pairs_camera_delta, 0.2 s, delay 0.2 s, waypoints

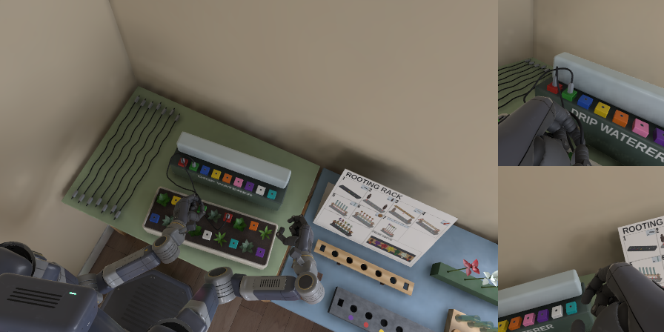R 111 186 1203, -61 -30 73, 69 -65 31, 11, tips 17 28 106, 17 66 108, 6 44 74, -10 40 66, -21 39 59. L -165 140 1349, 61 -5 79, 40 88 -26, 0, tips 19 -39 106, 19 -51 108, 7 -44 67, -10 -40 59, -21 -40 54. Base. Camera 1477, 8 -35 -93

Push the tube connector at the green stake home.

R: position x=+0 y=+0 z=+0 rotation rx=-0.1 ry=+0.2 rz=+0.1 grip=+1 thumb thumb_x=+0 thumb_y=+0 thumb_z=+0 index index_x=+0 index_y=+1 index_z=+0 middle middle_x=+0 middle_y=+0 middle_z=+0 ring ring_x=+0 ring_y=+0 ring_z=+0 little little_x=+1 little_y=+0 little_z=+0 | L: position x=-3 y=+5 z=+11 rotation rx=+0.5 ry=-1.5 rz=-3.9 grip=+1 thumb thumb_x=+4 thumb_y=-27 thumb_z=-23 index index_x=+7 index_y=+25 index_z=-24 middle middle_x=+0 middle_y=+0 middle_z=-4 ring ring_x=+0 ring_y=-1 ring_z=-3 little little_x=+0 little_y=-1 little_z=-2 | base forward=+0 left=+0 turn_left=+0.0
